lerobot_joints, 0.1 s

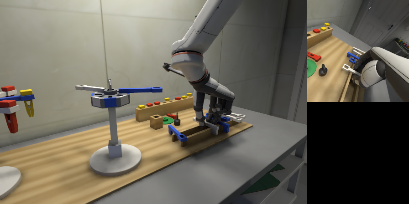R joints -16 29 109 -72 63 116, 629 6 54, 11 -4 -99, 23 -97 7, 23, tips 21 45 176, 33 89 177, 9 89 178, -14 57 94, -30 55 85. Torso joints 461. Base. Camera 64 407 329, 91 -31 -29, -33 -94 -2
{"j1.pos": -16.1, "j2.pos": 28.8, "j3.pos": 109.4, "j4.pos": -71.8, "j5.pos": 62.9, "j6.pos": 116.0, "grip.pos": 17, "thumb_x.pos": 21.4, "thumb_y.pos": 44.6, "thumb_z.pos": 176.4, "index_x.pos": 33.4, "index_y.pos": 88.6, "index_z.pos": 177.4, "middle_x.pos": 9.2, "middle_y.pos": 88.9, "middle_z.pos": 177.7, "ring_x.pos": -14.0, "ring_y.pos": 57.3, "ring_z.pos": 93.9, "little_x.pos": -30.4, "little_y.pos": 55.4, "little_z.pos": 84.6, "t1.pos": 461.1, "forward.pos": 0.0, "left.pos": 0.0, "turn_left.pos": 0.0}

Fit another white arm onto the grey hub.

{"j1.pos": -16.1, "j2.pos": 28.8, "j3.pos": 109.4, "j4.pos": -71.7, "j5.pos": 62.9, "j6.pos": 116.0, "grip.pos": 11, "thumb_x.pos": 21.4, "thumb_y.pos": 48.6, "thumb_z.pos": 176.4, "index_x.pos": 33.4, "index_y.pos": 82.6, "index_z.pos": 177.4, "middle_x.pos": 9.2, "middle_y.pos": 83.9, "middle_z.pos": 177.7, "ring_x.pos": -14.0, "ring_y.pos": 57.3, "ring_z.pos": 94.0, "little_x.pos": -29.6, "little_y.pos": 55.8, "little_z.pos": 84.3, "t1.pos": 461.1, "forward.pos": 0.0, "left.pos": -0.1, "turn_left.pos": 0.0}
